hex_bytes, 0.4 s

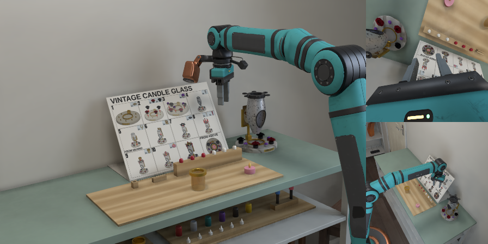R 129 397 1708, 1 100 1, -41 1 -91, 45. Camera 1424, -1 27 96, 100 4 0

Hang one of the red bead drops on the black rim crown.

60FC9EA967FB81B774BDF
